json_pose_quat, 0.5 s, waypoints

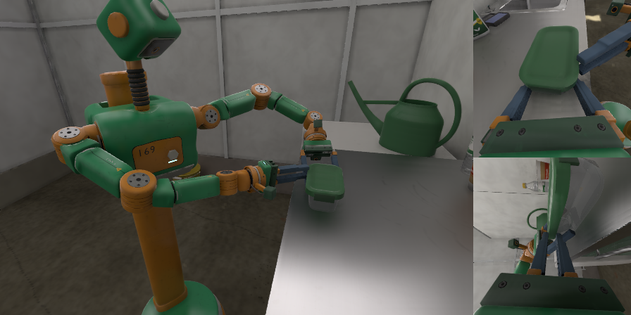R 360 323 967, 24 97 -10, -7 -8 -99, 15. L 393 371 930, 65 -54 -54, -65 -76 -2, 74. Camera 757 -179 1307, -74 52 -43, 58 81 -3
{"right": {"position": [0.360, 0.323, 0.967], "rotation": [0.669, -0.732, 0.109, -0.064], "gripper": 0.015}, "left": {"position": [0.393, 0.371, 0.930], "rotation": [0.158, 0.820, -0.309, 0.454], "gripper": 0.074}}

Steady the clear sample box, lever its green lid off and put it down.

{"right": {"position": [0.361, 0.323, 0.974], "rotation": [0.667, -0.734, 0.108, -0.063], "gripper": 0.000}, "left": {"position": [0.392, 0.370, 0.929], "rotation": [0.155, 0.821, -0.310, 0.453], "gripper": 0.055}}
